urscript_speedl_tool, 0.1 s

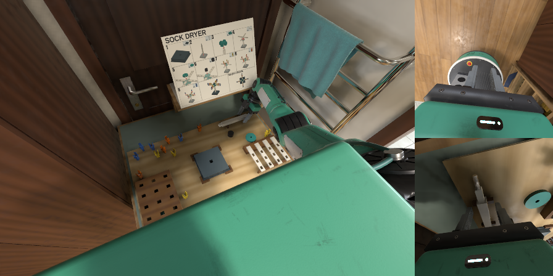R 200 798 666, -32 94 -14, 39 -1 -92, 54. L -351 933 -274, 0 100 0, -42 0 91, 30. Base. Head -23 57. Camera 1637, 0 84 55, 100 0 0

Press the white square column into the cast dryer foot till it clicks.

speedl(in_tool([-0.021, 0.029, -0.060, 0.00, 0.00, 0.00]), a=5) # right
rq_move(130) # right
speedl(in_tool([0.000, 0.003, 0.000, 0.00, 0.00, 0.00]), a=5) # left
rq_move(186) # left
set_base([0.000, 0.000, 0.00])
set_head([0.00, 0.00])
